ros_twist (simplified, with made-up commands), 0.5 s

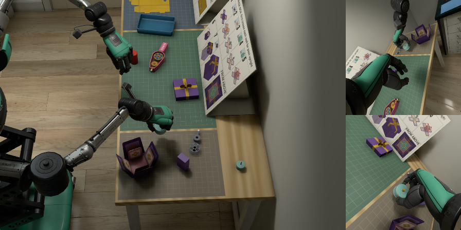R 664 3 875, 0 1 -100, 94 34 1, 25, tips 15 18 124, 15 72 125, 6 45 63, -10 42 57, -22 41 51. L 524 207 962, 7 -7 -100, -64 76 -9, 14, tips 15 -32 124, 23 -62 126, 6 -61 125, -10 -40 66, -21 -39 60. Base. Camera 645 -863 2154, 4 58 -81, 100 -6 1

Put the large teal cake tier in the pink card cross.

right_twist: {linear: {x: -0.001, y: 0.001, z: 0.089}, angular: {x: 0.00, y: 0.00, z: 0.00}}
right_gripper: {position: 0.010}
right_thumb: {thumb_x: 0.000, thumb_y: 0.000, thumb_z: 0.000}
right_index: {index_x: 0.000, index_y: 0.000, index_z: 0.000}
right_middle: {middle_x: 0.000, middle_y: 0.000, middle_z: 0.000}
right_ring: {ring_x: 0.001, ring_y: 0.003, ring_z: -0.001}
right_little: {little_x: -0.001, little_y: 0.003, little_z: -0.003}
left_twist: {linear: {x: 0.000, y: 0.000, z: 0.000}, angular: {x: 0.00, y: 0.00, z: 0.00}}
left_gripper: {position: 0.014}
left_thumb: {thumb_x: 0.000, thumb_y: 0.000, thumb_z: 0.000}
left_index: {index_x: 0.000, index_y: 0.000, index_z: 0.000}
left_middle: {middle_x: 0.000, middle_y: 0.000, middle_z: 0.000}
left_ring: {ring_x: 0.000, ring_y: 0.000, ring_z: 0.000}
left_little: {little_x: 0.000, little_y: 0.000, little_z: 0.000}
cmd_vel: {linear: {x: 0.000, y: 0.000}, angular: {z: 0.000}}
